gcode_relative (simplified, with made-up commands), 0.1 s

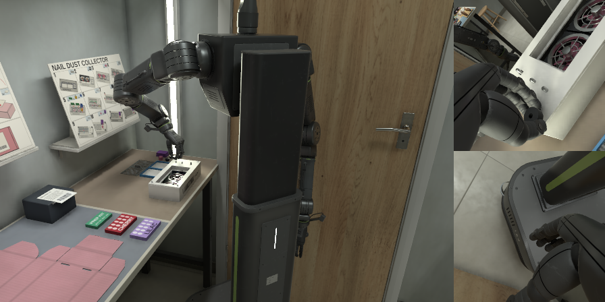R 0 -291 511, 29 -49 -82, -41 71 -57, 81, tips 13 -10 103, 18 89 104, 3 90 105, -11 90 102, -24 88 86. L 429 115 837, 0 -1 -100, 88 48 0, 12, tips 14 -27 104, 20 -51 105, 4 -53 105, -8 -35 47, -18 -35 43. Base. Camera -882 588 1400, 81 -46 -36, -48 -88 2

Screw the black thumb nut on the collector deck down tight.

T2 G91 G1 X-0.8 Y0.2 Z0.1 A0.0 B0.0 C9.1 S11.9
T2 M100 (thumb) 1.0 3.0 0.9
T2 M100 (index) 0.0 -2.2 1.1
T2 M100 (middle) 0.0 -3.1 1.0
